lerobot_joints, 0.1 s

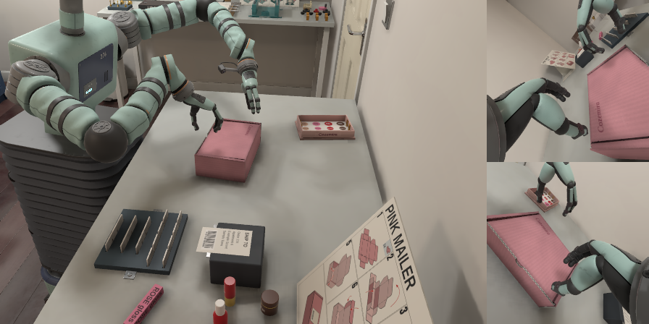R joints 81 46 -57 123 86 -114 113, 482 -44 140, 2 1 -100, 98 20 2, 41, tips 13 12 105, 17 64 105, 4 67 106. L joints 97 68 -88 101 116 -26 -15, 583 99 147, 22 -23 -95, -43 85 -30, 62, tips 13 -3 104, 18 -77 105, 3 -77 105. Torso joints 182. Base. Camera 848 -1017 726, -21 80 -56, 97 26 1
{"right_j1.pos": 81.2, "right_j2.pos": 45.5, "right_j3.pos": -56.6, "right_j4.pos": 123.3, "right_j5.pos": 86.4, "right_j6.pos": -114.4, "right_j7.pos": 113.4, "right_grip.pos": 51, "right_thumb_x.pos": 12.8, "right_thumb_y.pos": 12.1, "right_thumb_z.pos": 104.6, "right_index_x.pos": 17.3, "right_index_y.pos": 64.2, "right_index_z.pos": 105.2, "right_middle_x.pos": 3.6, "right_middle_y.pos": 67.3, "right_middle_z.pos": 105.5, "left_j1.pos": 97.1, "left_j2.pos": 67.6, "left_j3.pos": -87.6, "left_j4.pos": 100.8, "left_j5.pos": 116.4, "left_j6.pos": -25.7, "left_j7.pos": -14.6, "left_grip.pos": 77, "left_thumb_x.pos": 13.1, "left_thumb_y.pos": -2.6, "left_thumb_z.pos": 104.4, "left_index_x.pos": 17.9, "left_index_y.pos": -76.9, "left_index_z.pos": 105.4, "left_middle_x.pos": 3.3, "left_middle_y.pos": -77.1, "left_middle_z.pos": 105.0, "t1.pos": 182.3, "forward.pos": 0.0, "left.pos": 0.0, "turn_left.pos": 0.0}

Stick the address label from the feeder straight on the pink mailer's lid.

{"right_j1.pos": 77.2, "right_j2.pos": 51.4, "right_j3.pos": -53.8, "right_j4.pos": 126.8, "right_j5.pos": 82.9, "right_j6.pos": -110.9, "right_j7.pos": 108.7, "right_grip.pos": 42, "right_thumb_x.pos": 12.8, "right_thumb_y.pos": 15.1, "right_thumb_z.pos": 104.6, "right_index_x.pos": 17.3, "right_index_y.pos": 60.2, "right_index_z.pos": 105.2, "right_middle_x.pos": 3.6, "right_middle_y.pos": 62.3, "right_middle_z.pos": 105.5, "left_j1.pos": 104.2, "left_j2.pos": 70.3, "left_j3.pos": -97.9, "left_j4.pos": 107.6, "left_j5.pos": 99.2, "left_j6.pos": -14.4, "left_j7.pos": 6.1, "left_grip.pos": 66, "left_thumb_x.pos": 13.1, "left_thumb_y.pos": -7.6, "left_thumb_z.pos": 104.4, "left_index_x.pos": 17.9, "left_index_y.pos": -72.0, "left_index_z.pos": 105.4, "left_middle_x.pos": 3.3, "left_middle_y.pos": -72.1, "left_middle_z.pos": 105.0, "t1.pos": 182.3, "forward.pos": -0.1, "left.pos": -0.2, "turn_left.pos": 0.0}
